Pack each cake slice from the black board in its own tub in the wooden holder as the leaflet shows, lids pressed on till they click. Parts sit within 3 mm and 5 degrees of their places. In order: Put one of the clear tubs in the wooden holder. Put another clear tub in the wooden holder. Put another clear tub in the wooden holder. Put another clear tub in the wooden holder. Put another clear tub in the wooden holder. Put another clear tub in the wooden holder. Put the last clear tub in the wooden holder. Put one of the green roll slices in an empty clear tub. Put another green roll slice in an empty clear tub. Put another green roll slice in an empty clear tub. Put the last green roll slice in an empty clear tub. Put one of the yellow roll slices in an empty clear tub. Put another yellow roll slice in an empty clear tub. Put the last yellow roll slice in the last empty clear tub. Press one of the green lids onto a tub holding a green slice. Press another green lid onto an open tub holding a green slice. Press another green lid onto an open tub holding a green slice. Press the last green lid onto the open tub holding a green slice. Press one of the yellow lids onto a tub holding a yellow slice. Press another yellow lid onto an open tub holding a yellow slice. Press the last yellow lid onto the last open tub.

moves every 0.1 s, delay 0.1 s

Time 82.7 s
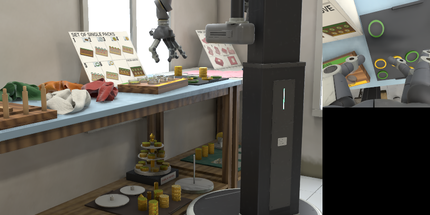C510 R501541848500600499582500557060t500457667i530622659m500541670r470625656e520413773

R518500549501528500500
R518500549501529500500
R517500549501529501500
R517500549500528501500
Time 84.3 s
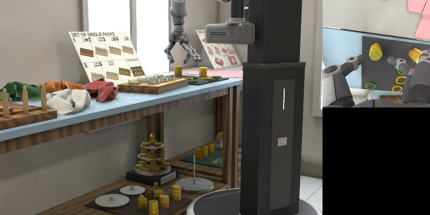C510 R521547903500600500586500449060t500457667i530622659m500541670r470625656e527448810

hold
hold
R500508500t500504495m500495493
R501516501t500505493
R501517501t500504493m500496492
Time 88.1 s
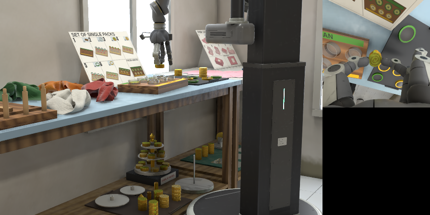C510 R493545820500600500513500599029t500470658i530610669m500522660r470606671e526402761

R483500451500468500500
R483500451499468500500
R484500451499467499500
R484500451499467500500
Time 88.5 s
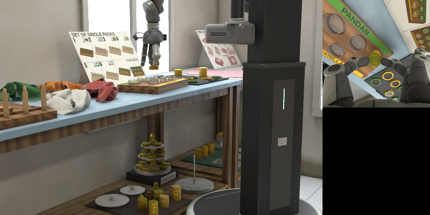C510 R485545798500600500462500592028t500470658i530610669m500522660r470606671e528398753

R484500451499468500500
R484500454500469500500
R486502459500473500500
R488504466499478500500
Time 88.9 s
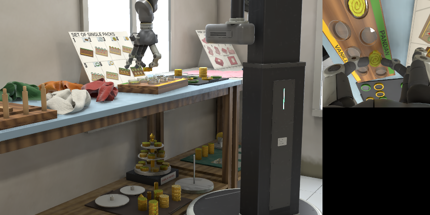C510 R478545776500600500422500563028t500470658i530610669m500522660r470606671e529396747

R492507478499486500500
R496509490500493500500
R499506496
hold
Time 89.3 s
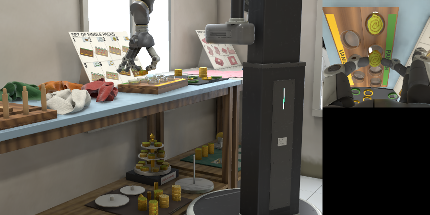C510 R475549768500600500412500547028t500470658i530610669m500522660r470606671e527398746

hold
hold
hold
hold
R500500500500499500500
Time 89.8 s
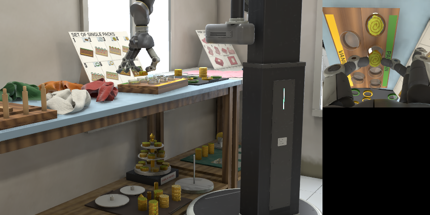C510 R475549768500600500412500547028t500470658i530610669m500522660r470606671e527398746

hold
hold
R500504500500499500500
R499509499500497500500
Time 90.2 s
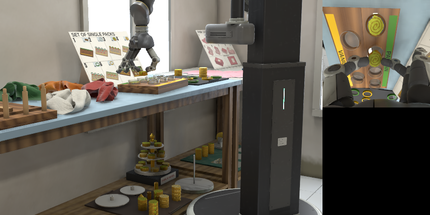C510 R475549768500600500411500546028t500470658i530610669m500522660r470606671e526398746

R499512499
R500512500500499500500
R500508500
R500505500
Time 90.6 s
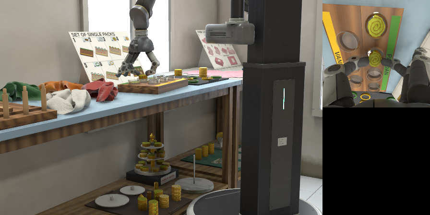C510 R475554768501600500410501544028t500470658i530610669m500522660r470606671e523401747

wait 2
R500500500
hold
Rt500502500i500503498m500497499
Rt500501500i500501499m500499500
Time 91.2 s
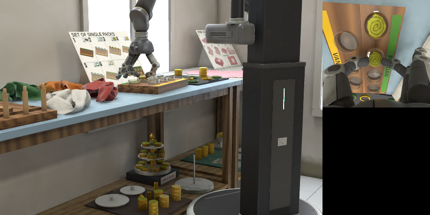C510 R475555768500600500410500544028t500470658i530610669m500522660r470606671e523402747

R501498500t500499500i500501500m500501500
R501496500t500497500i500499501m500502500
R500495500t500496500m500504500
R500492500t500493500i500503498m500510500r500505497
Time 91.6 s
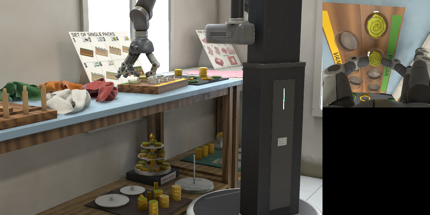C510 R475554768500600500410500544031t500469658i530610669m500523660r470606671e524401747

R500489500t500491507i500509493m500517510r500512492
R501484500t500490510r500513490
R501481501500501500500m500509507r500511492
R503480509500506500500i500505496r500508493
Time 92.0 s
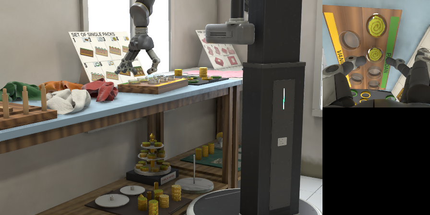C510 R475548768500600500410500544058t500459665i530615665m500540669r470617663e528397746

R507481520500513500500t500497503i500505496r500506495
R511487532500521500500t500500501i500505496e507494504
R514493542500528500500t500501499i500505495e501499507
R515498546500532500500i500505495
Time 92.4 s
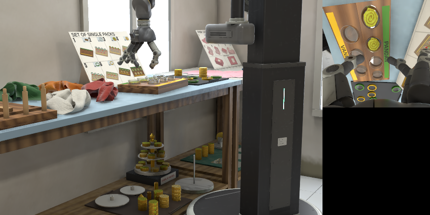C510 R478541778500600500424500565062t500455670i530620661m500541670r470624657e531394748

R516500547500532500500
R517500547500532500500i500503497
R516500547500532500500
R516500546500532500500i500503497
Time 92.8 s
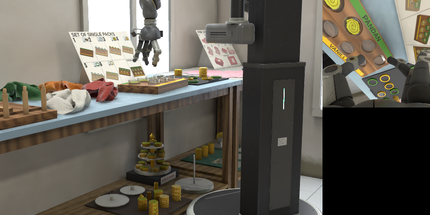C510 R486541799500600500465500594060t500457668i530619662m500541670r470624657e530396755

R516500546500532500500i500506494
R516499547500532500500
R516500547500532500500
R516500547501531500500
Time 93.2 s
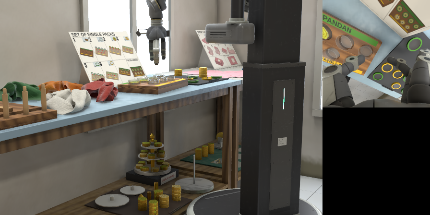C510 R493541820500600499516501599060t500457668i530619662m500541670r470624657e527401763

R516500546501531500500
R516500546500532500500i500506495
R517500547500532500500i500503497e489520518
R517500547501532500500i500504497e489522518
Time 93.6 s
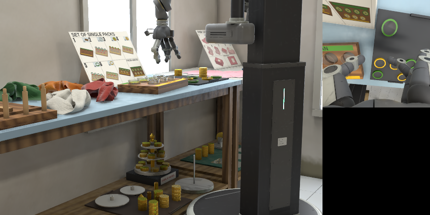C510 R500541841500600499561501579060t500457668i530621660m500541670r470624657e523409771

R516500546501532500500i500503497
R516500547501532500500
R516500548501531500500
R516500547500531500500
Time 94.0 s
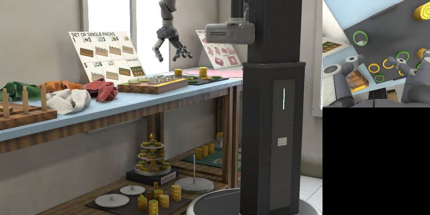C510 R507541862500600500592500539060t500457668i530624657m500541670r470624657e520420782

R516500546500532500500
R516501546501532500500
R516503547501532500500
R516506546501531501500
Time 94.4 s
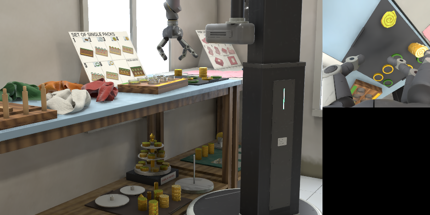C510 R514541883501600499599499490060t500457668i530625657m500541670r470624657e521434796

R516510544501530501500
R513516536501525500500
R509520527501518500500
R505518515501510501500
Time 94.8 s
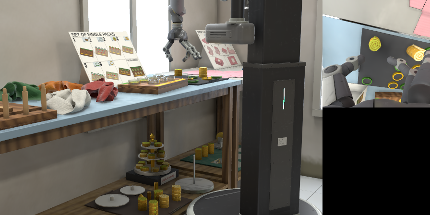C510 R520547901501600499586499450060t500457668i530625657m500541670r470624657e526449809

R502513506
R501506501
R500502500501500500500
hold
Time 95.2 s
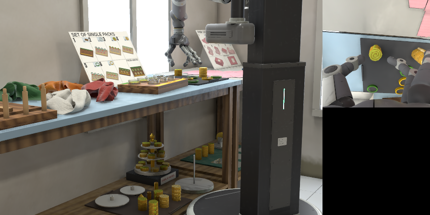C510 R521551904500600499583500445060t500457668i530625657m500541670r470624657e527451811

hold
hold
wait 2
R500507500t500504494m500495492
R499515499t500505492
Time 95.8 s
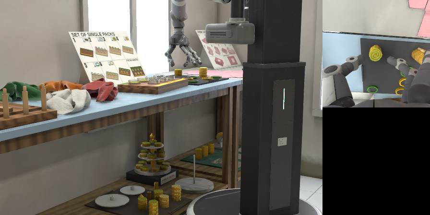C510 R521552904500600500583500445060t500457668i530625657m500541670r470624657e527452810

R499517499m500496492
R500513500t500502496m500496496
R501507500m500495498
R500503500t500500498
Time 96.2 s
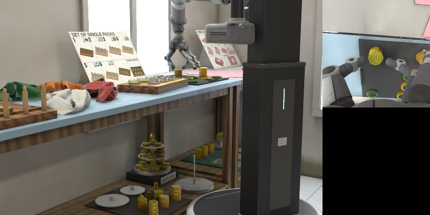C510 R521558904500600500583500445047t500463659i530625657m500534660r470624657e527455811

Rt500501499m500495500
Rt500503500m500495500
Rt500504501m500495500
Rm500495500
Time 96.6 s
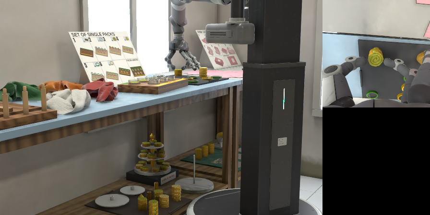C510 R521559904500600500583500445040t500464658i530625657m500528660r470624657e527455811

Rt500503500m500495500
Rt500506500m500495500
Rt500502500m500499500
Rt500502499i500498502m500497498r500498501
Rt500502498i500493506m500495497r500494505
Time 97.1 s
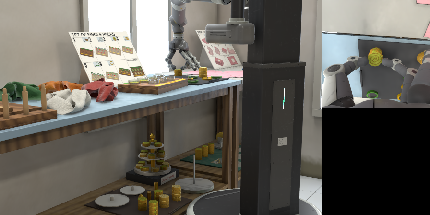C510 R521559904500600500583500445033t500468659i530625657m500525661r470624657e527455811

Rt500503499i500493506m500494498r500493506
R500495500i500492506r500492506
R500488499500499500500i500492506r500492506
R498480493500495500500i500492506m500496498r500492506
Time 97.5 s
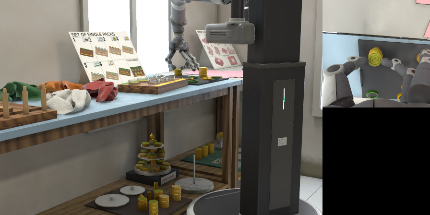C510 R521557904500600500583500445031t500468658i530616664m500523660r470616664e527453811

R496476485500489500500i500492505r500492505
R491477474500480500500t500504498m500495498r500494504e487471477
R489483465500472500500
R488489461500469499500i500498501r500498501
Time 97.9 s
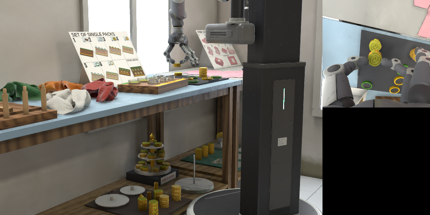C510 R518548895499600501594501466030t500469658i530607670m500522660r470607670e522440801

R487493460499468499500
R487497460499468499500
R487499460500469499500
R487499460499469499500
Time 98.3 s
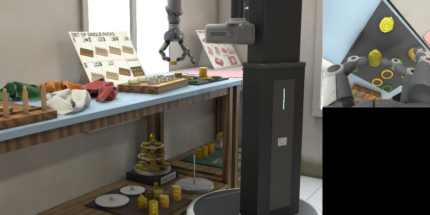C510 R513545877500600501599500515029t500469658i530606670m500522660r470605671e520426789

R487499460499468500500
R488500461499468500500
R488500461499469499500
R487499460500469499500
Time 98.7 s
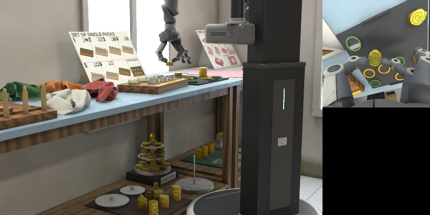C510 R507545859500600500580500561029t500469658i530606670m500522660r470606671e522416780

R487499460500469500500
R487500460499469500500
R488500461499469500500
R487500461499469500500e505486483
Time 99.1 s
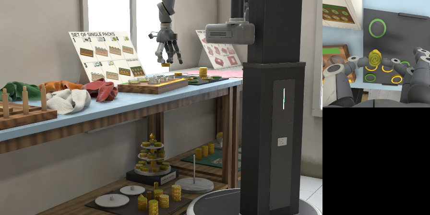C510 R501545841500600500541500591029t500469658i530606670m500522660r470606671e525407772

R487500460500469500500e504487483
R487500460500469499500
R488500461499469499500
R488500460499469500500
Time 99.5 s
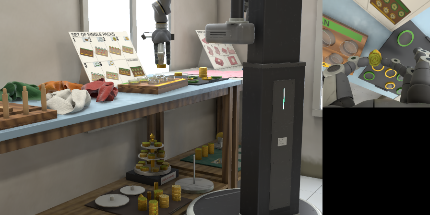C510 R495545824500600501493499600028t500469658i530606670m500522660r470606671e528401765

R487500461499469500500
R487499460499469500500
R487499460500469500500
R488500461500470500500
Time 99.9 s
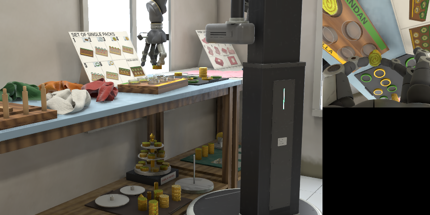C510 R490545806500600500446500584028t500469658i530606670m500522660r470606671e530397760

R488501462499471500500
R490502468499474500500
R492505474500479500500
R495507483500487500500
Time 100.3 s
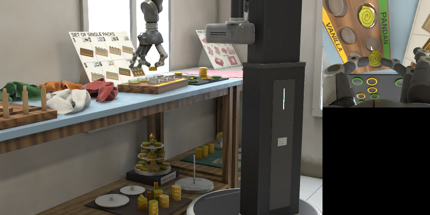C510 R485546790500600500416500554028t500469658i530606670m500522660r470606671e531396757

R497508491499494500500
R499506497499497500500
hold
hold
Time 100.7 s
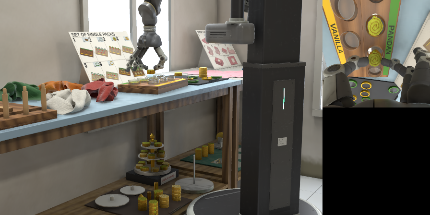C510 R484549786500600499411501545028t500469658i530606670m500522660r470606671e529397757

hold
hold
hold
hold
R500504500501500500500
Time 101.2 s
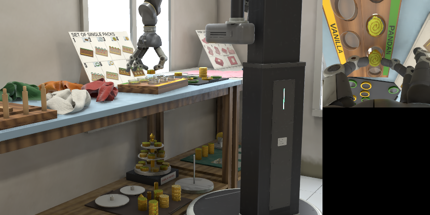C510 R484549786500600499411500546028t500469658i530606670m500522660r470606671e530397757

R500509500
R500512500
R500512501
R501509500
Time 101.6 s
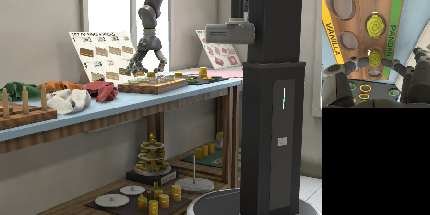C510 R484553786500600500411500545028t500469658i530606670m500522660r470606671e527400758

R501505500
R500502500500499500500
R500501500
hold
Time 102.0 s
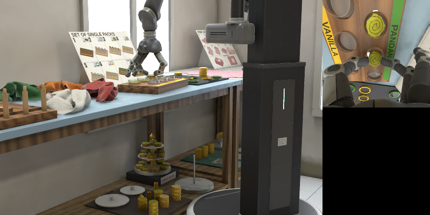C510 R484555786500600500411500545028t500469658i530606670m500522660r470606671e526401759

hold
R500499500t500502500m500497499
R500498500t500501500m500499500
R500497500t500499500m500501500
R500495500t500497500m500502500
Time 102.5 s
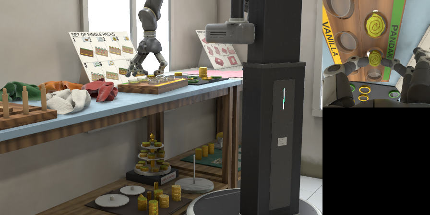C510 R484554786500600500411500545028t500470658i530606670m500522660r470606671e526400758

R500492500t500496500m500504500
R501488500t500492502i500507496m500512500r500507496
R501484500t500491509i500512492m500517510r500513492
R501481501500501500500t500491510i500513491r500514490
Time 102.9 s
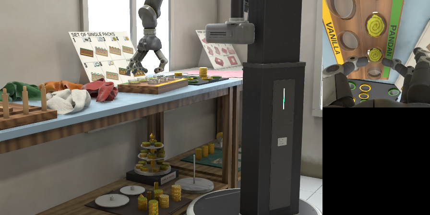C510 R484550786500600500411500545041t500464659i530610668m500529660r470609669e529397757

R502480509500507500500t500494507i500511492m500508507r500511492
R505481518500515500500i500507494
R509487528499523500500t500497502i500504496r500505496e505497501
R512493536499529500500t500499500r500503497e499502505
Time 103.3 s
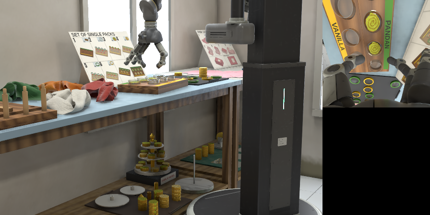C510 R485542792500600500419500559060t500456668i530622659m500540670r470622660e533394756

R512498540500531500500t500501499i500502498r500502498e497505509
R513500541500532499500r500502498e495507511
R514500540500533499500
R513500540501532500500
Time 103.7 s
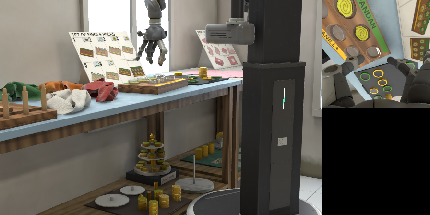C510 R491541810500600499457501590060t500456668i530624657m500540670r470622660e531397761

R513500540501532500500
R513500540500532500500
R513500540500532500500
R513500540501532500500
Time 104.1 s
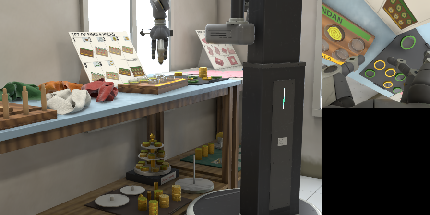C510 R497541827500600499506501600060t500457668i530624657m500540670r470623659e528402767

R513500540501532500500
R513500540501532500500
R513500540501532500500
R513500540500532501500
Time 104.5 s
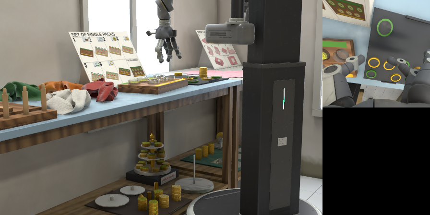C510 R502541843501600500549500587060t500457668i530624657m500540670r470623659e525407772

R513500540500532501500
R513500540501532500500
R513500540501532500500e491525518
R513500540501532500500
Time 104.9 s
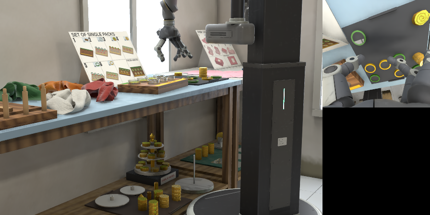C510 R508541864500600500589500546060t500457668i530624657m500540670r470623659e521419783

R513502540501532500500
R513503540500532500500
R513505540500532500500
R514507540501532500500
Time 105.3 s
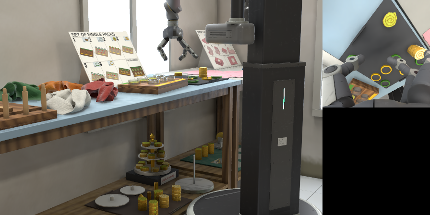C510 R514541882501600499600499497060t500457668i530624657m500540670r470623659e520433794

R513511540501531501500
R512516538501530501500
R511522531501525500500
R507525522501518500500
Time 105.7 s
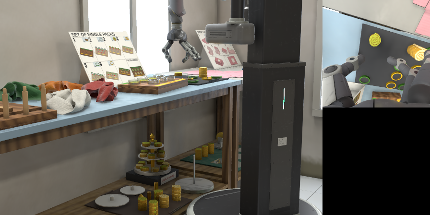C510 R520548899501600499587499451060t500457668i530624657m500540670r470623659e525448807

R504520512502509501500
R501514505501503501500
R500507501
hold
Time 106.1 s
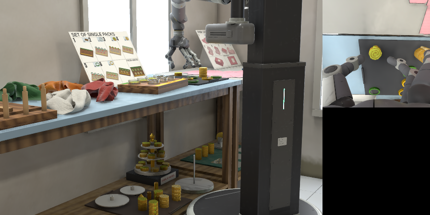C510 R521556903500600499580499440060t500457668i530624657m500540670r470623659e527455811

hold
hold
hold
hold
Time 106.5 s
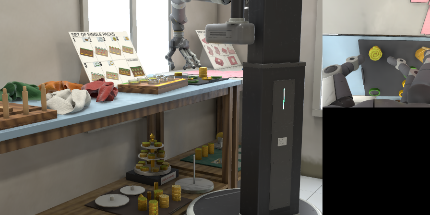C510 R521556903500600500580500440060t500457668i530624657m500540670r470623659e526454811

hold
R501508500t500504494m500495492r500502498
R501516500t500504493
R500517501t500504494m500496493
R500513501501500500500t500502496m500496497
